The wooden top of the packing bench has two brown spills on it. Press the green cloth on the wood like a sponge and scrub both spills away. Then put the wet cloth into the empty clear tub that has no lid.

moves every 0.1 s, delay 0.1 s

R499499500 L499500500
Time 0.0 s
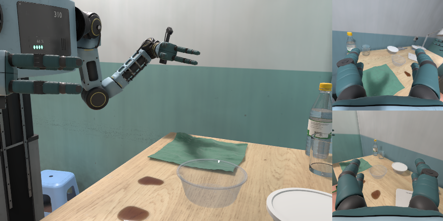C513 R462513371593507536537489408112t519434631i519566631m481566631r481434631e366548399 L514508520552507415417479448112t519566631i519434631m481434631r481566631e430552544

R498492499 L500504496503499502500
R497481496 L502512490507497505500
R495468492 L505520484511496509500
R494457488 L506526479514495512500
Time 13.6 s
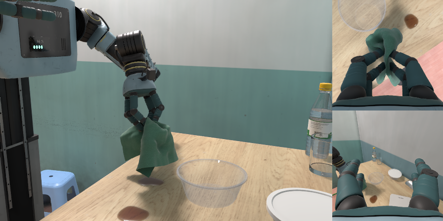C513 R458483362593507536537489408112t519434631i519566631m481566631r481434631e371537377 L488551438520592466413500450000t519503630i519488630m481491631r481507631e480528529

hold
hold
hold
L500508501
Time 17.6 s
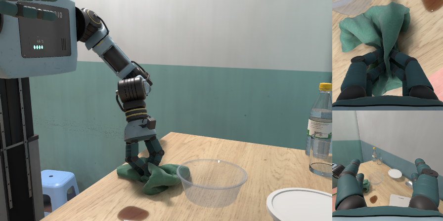C513 R458483363593507536537489408112t519434631i519566631m481566631r481434631e371537377 L487582436520592466413500450000t519503630i519488630m481491631r481508631e473536532

L481503453497507499500e493502460
L487503448496510499500
R501500500 L488503447495512498500
L488503447494512498500
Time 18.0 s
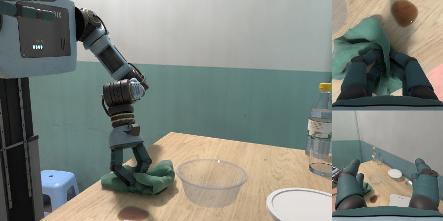C513 R458483363593507536536489408112t519434631i519566631m481566631r481434631e371537377 L480582420518591463410500457000t519503630i519488630m481491631r481508631e471537518

L488503447494512498500
L489503447494510499500e495484459
L490503447495508499500e495479456
L498503449e493474455
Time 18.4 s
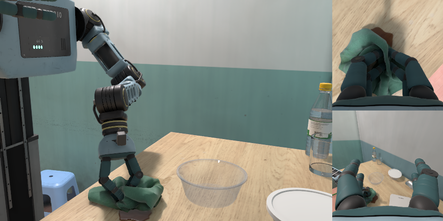C513 R458483363593507536536489408112t519434631i519566631m481566631r481434631e371537377 L476582400514589456405500470000t519503630i519488630m481491631r481508631e469532503

L508504454e489472455
L524504467e492472465
R500500500 L535503480
L530503492
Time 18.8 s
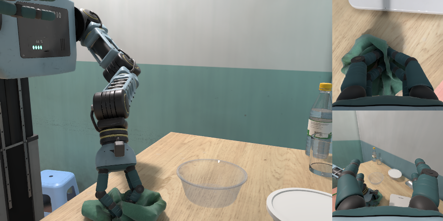C513 R458483362593507536536489408112t519434631i519566631m481566631r481434631e371537377 L479582385513588454404500473000t519503630i519488630m481491631r481508631e466522487

L518503498
L507503501498500499500
R500499502
hold
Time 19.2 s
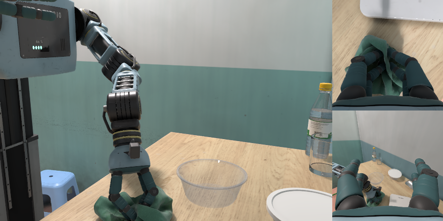C513 R458483362593507536537489408112t519434631i519566631m481566631r481434631e371537376 L485582384513587453404500473000t519503630i519488630m481491631r481508631e466519483

hold
L508504509
L519504521
L518504534501499500500
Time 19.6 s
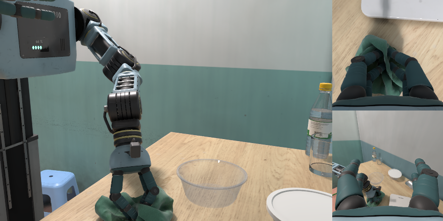C513 R458483362593507536537489408112t519434631i519566631m481566631r481434631e371537376 L486582385513587453404500473000t519503630i519488630m481491631r481508631e467519484

L507504543501498500500
L487504539501498501500
L469504528
L460504508
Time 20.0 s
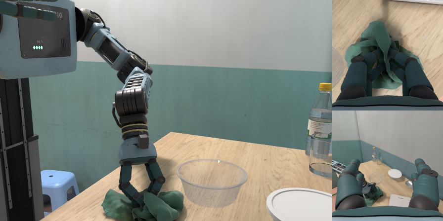C513 R459483363593507536537489408112t519434631i519566631m481566631r481434631e371537377 L488582397514587453404500471000t519503630i519488630m481491631r481508631e475523498

L461504488500502500500
R499500500 L473503471
L492504461500502500500
L513503464
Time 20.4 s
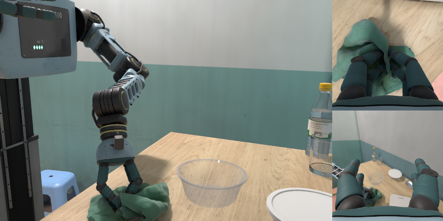C513 R458483363593507536537489408112t519434631i519566631m481566631r481434631e371537377 L476582393514587453404500472000t519503630i519488630m481491631r481508631e472525496

L531503476
L539503496
L539503516
R501499503 L527503532499499499500e520512531
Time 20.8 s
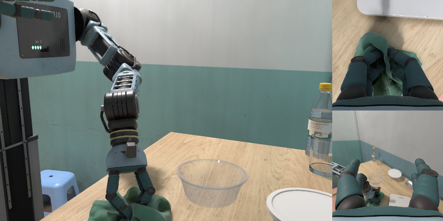C513 R458483362593507536536489408112t519434631i519566631m481566631r481434631e371537377 L485582385513588454404500473000t519503630i519488630m481491631r481508631e467519485

L508504542500498500500
L486504539501497500500
L469504528
L461503507501500500500
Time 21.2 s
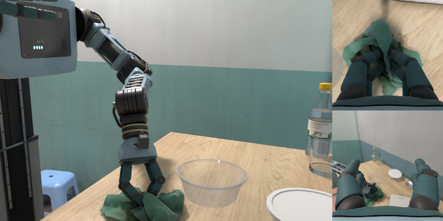C513 R459483363593507536537489408112t519434631i519566631m481566631r481434631e371537377 L487582397514587453404500470000t519503630i519488630m481491631r481508631e474524498

L462503487500502500500
L474503470499503500500
L492503461
R501500500 L513503465
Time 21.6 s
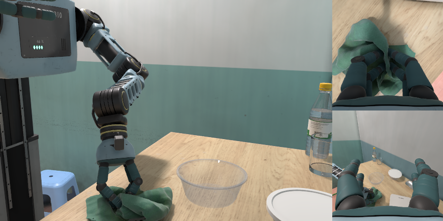C513 R458483363593507536537489408112t519434631i519566631m481566631r481434631e371537377 L476582392513587453404500472000t519503630i519488630m481491631r481508631e472525496

L530503476
L539503496
R501500502 L538503516
L527503532500499499500
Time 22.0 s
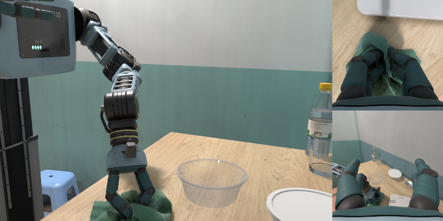C513 R458483362593507536536489408112t519434631i519566631m481566631r481434631e371537377 L485582385513587453404499473000t519503630i519488630m481491631r481508631e467519485

L508504542501498500500e520517541
L486504539501498500500
R498499501 L469503528
L461503507
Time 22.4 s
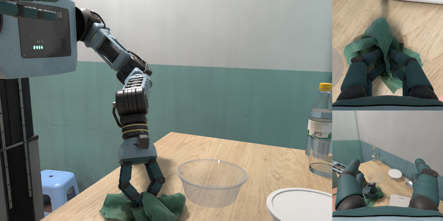C513 R459483363593507536537489408112t519434631i519566631m481566631r481434631e371537377 L487582397514587453404500471000t519503630i519488630m481491631r481508631e474524498

L462503487500502500500
R499500500 L474503470499503500500
R500500500 L492503461
L503503467
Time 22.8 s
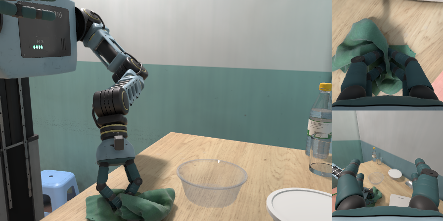C513 R458483363593507536537489408112t519434631i519566631m481566631r481434631e371537377 L476582392513587453404500473000t519503630i519488630m481491631r481508631e471525496

L505503481
hold
hold
hold
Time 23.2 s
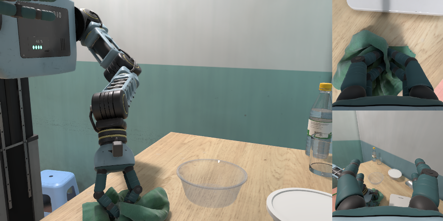C513 R458483362593507536536489408112t519434631i519566631m481566631r481434631e371537377 L477582385513587453404499473000t519503630i519488630m481491631r481508631e467522487

L501501501
L501489501500498499500
L502473501500496500500
R499499502 L501455502501495500500
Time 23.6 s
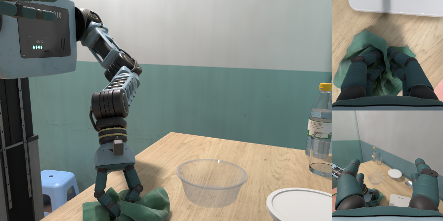C513 R458483362593507536537489408112t519434631i519566631m481566631r481434631e371537377 L478580385514587453404500472000t519503630i519488630m481491631r481508631e467522487

L501444503501494500500
L501438504501493500500e510481496
L501436503501493501500e508480494
L502437503502493501500
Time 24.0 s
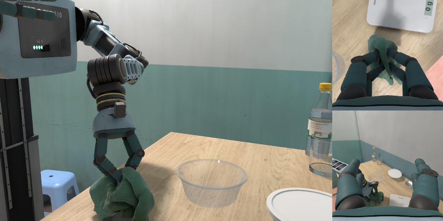C513 R458483362593507536537489408112t519434631i519566631m481566631r481434631e371537377 L479560386517588455407500464000t519503630i519488630m481491631r481508631e472516487

L505438504502492501500e509469492
L511440510502492501500e513466496
L519445516502491501500e515468502
L530456524502491501500e516478509
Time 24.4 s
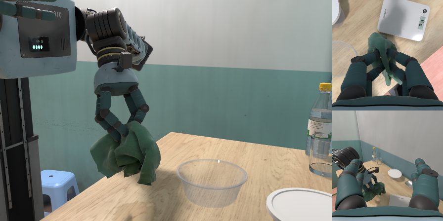C513 R458483362593507536537489408112t519434631i519566631m481566631r481434631e371537377 L481538388520589459410499455000t519503630i519488630m481491631r481508631e475506486

L540469530502491501500
L546483534502491501500
L549493536501492500500t500478486
L549500537501492500500
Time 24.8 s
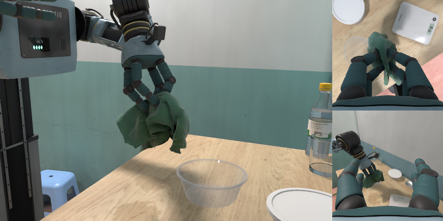C513 R458483362593507536537489408112t519434631i519566631m481566631r481434631e371537377 L496528398523590463416499446000t519503630i519488630m481491631r481508631e482500491

L549502538502492500500t500483490i500528484m500529483r500471482
L547503536502493501500t500487493i500522489m500523488r500477487
L544503533502494500500t500490496i500517493m500518492r500482491
L535502527501495500500
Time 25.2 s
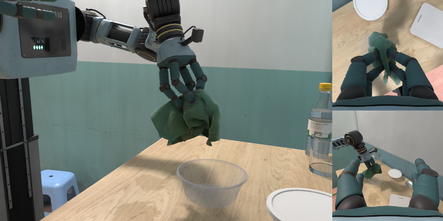C513 R458483362593507536537489408112t519434631i519566631m481566631r481434631e371537377 L514529411525591467421499438000t519503630i519487630m481491631r481508631e488500501

L525501520501496500500t500490495m500518491
L513500512
L505500506
hold
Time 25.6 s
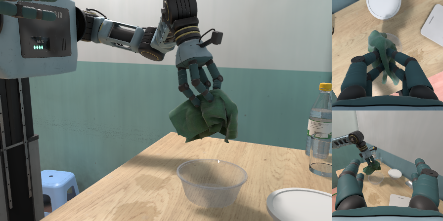C513 R458483362593507536537489408112t519434631i519566631m481566631r481434631e371537377 L523530418526591469424500435000t519503630i519487631m481491631r481508631e490500507

hold
hold
hold
hold
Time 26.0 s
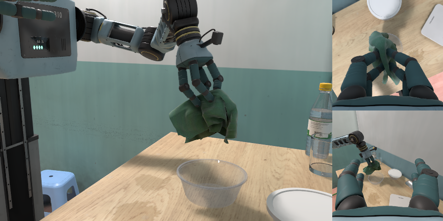C513 R458483362593507536537489408112t519434631i519566631m481566631r481434631e371537377 L523530418526591469424500435000t519503630i519487631m481491631r481508631e490500507

hold
hold
hold
hold
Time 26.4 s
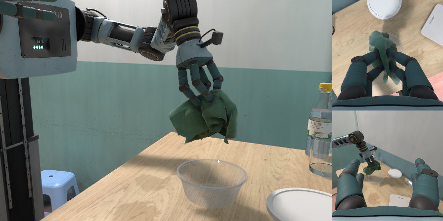C513 R458483362593507536537489408112t519434631i519566631m481566631r481434631e371537377 L523530418526591469424500435000t519503630i519487631m481491631r481508631e490500507

hold
hold
hold
hold
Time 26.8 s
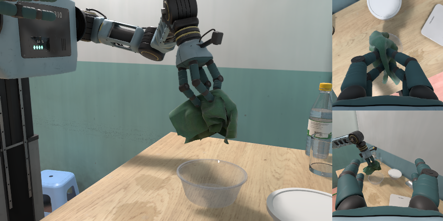C513 R458483362593507536537489408112t519434631i519566631m481566631r481434631e371537377 L523530418526591469424500435000t519503630i519487631m481491631r481508631e490500507

hold
hold
hold
hold
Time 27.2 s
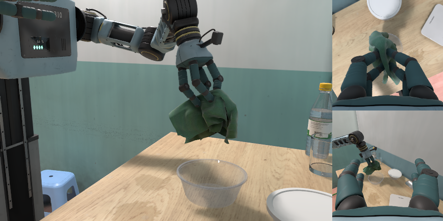C513 R458483362593507536537489408112t519434631i519566631m481566631r481434631e371537377 L523530418526591469424500435000t519503630i519487631m481491631r481508631e490500507

hold
hold
hold
hold
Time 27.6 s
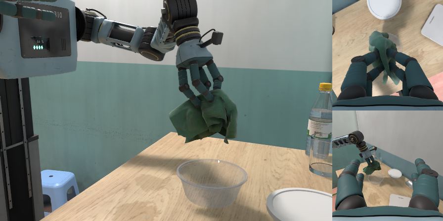C513 R458483362593507536537489408112t519434631i519566631m481566631r481434631e371537377 L523530418526591469424500435000t519503630i519487631m481491631r481508631e490500507

L497510502e497510499
L494522502e496516502
L491535502
L491542502
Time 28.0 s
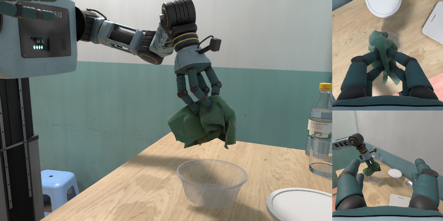C513 R458483362593507536537489408112t519434631i519566631m481566631r481434631e371537377 L522535418526591469424500435000t519503630i519487631m481491631r481508631e489503507

L493544501
L497543501499500499500
L501540499t500489494i500519491m500520490r500480489
L505537496498500499500t500487492i500523488m500523487r500476486
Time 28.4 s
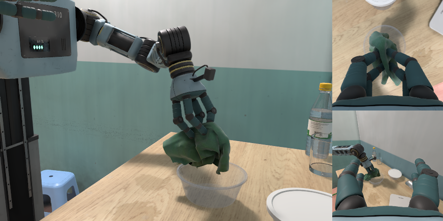C513 R458483362593507536537489408112t519434631i519566631m481566631r481434631e371537377 L520551418527591469424500435000t519503630i519487631m481491631r481508631e488510509

L512529490498500499500t500484491i500526486m500527484r500473484
L518521484498500498500t500482489i500529483m500530481r500470481
L522515480498500498500t500480487i500532480m500532478r500467477
L523512479497500498500t500478486i500535477m500535475r500465474
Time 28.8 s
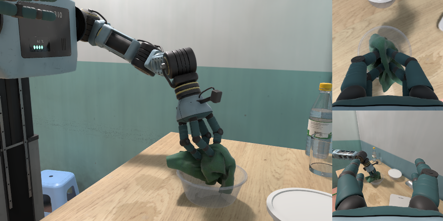C513 R458483362593507536537489408112t519434631i519566631m481566631r481434631e371537377 L525561413528590467424500435000t519503630i519488631m481491631r481508631e485513505

L523512479497500498500
L520514482497500498500
L511516492499500499500
L501518501501500500500
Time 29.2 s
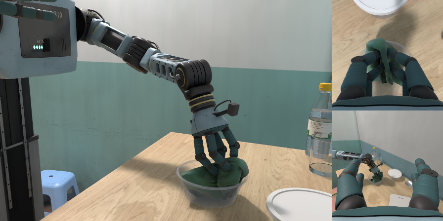C513 R458483362593507536536489408112t519434631i519566631m481566631r481434631e371537377 L533567405529589465424499435000t519503630i519488631m481491631r481508631e480509493

L494520509502499501500
L491519512503499502500t500483490i500528484m500529482r500471482
L491518513t500488494i500520491m500520489r500479489
L491516512502500502500t500490495i500517492m500518491r500482491
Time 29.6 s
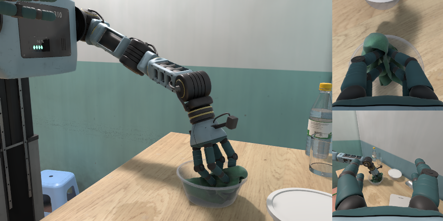C513 R458483362593507536537489408112t519434631i519566631m481566631r481434631e371537377 L532574408528590468425500434000t519503630i519488631m481491631r481508631e478511491

L493510508
hold
L498500503
hold
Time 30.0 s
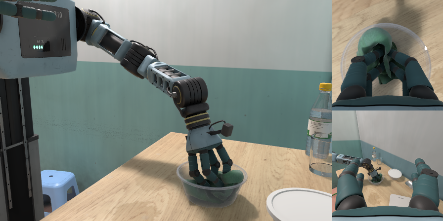C513 R458483362593507536537489408112t519434631i519566631m481566631r481434631e371537377 L530578410527591469424500435000t519503630i519487631m481491631r481508631e478513493

hold
Lt500490495m500518491
Lt500497497i500511495m500510494r500490494
Lt500510501i500499499m500496499r500504499
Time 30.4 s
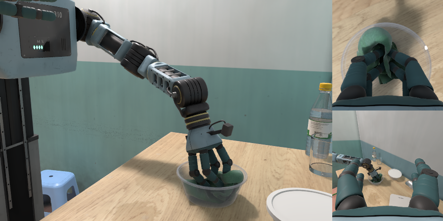C513 R458483362593507536537489408112t519434631i519566631m481566631r481434631e371537377 L530578410527591469424500435000t519503630i519487631m481491631r481508631e478513493

Lt500519501i500490500m500486500r500514500
Lt500519501i500487501m500484500r500516500
Lm500488500
Lt500504500i500495500m500495500r500506500
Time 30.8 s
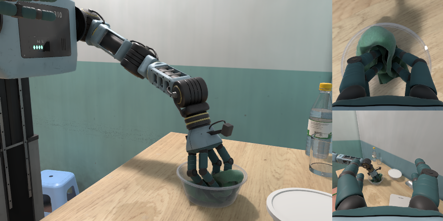C513 R458483362593507536537489408112t519434631i519566631m481566631r481434631e371537377 L530578410527591469424500434026t519522631i519479631m481479631r481520631e478513493

Li500498500
L499497501
L499488501
L499477502
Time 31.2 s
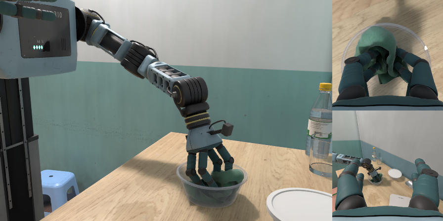C513 R458483362593507536537489408112t519434631i519566631m481566631r481434631e371537377 L530578410527591469424500434031t519524631i519476631m481477631r481524631e478513493

L499467503
L498461503
L496456505e510491509
L494454507e510492511
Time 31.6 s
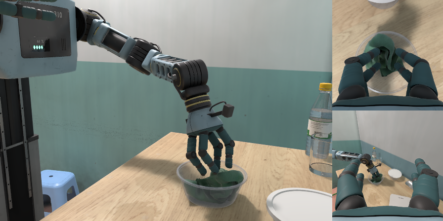C513 R458483362593507536537489408112t519434631i519566631m481566631r481434631e371537377 L529566410527591469424500434031t519524631i519476631m481476631r481524631e482511497

L491451511
L489450514
L489456514
L491467512
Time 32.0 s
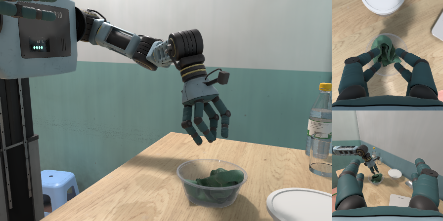C513 R458483362593507536537489408112t519434631i519566631m481566631r481434631e371537377 L526548414527591469424500434031t519524631i519476631m481476631r481524631e486508503

L495481508
hold
hold
L499500501
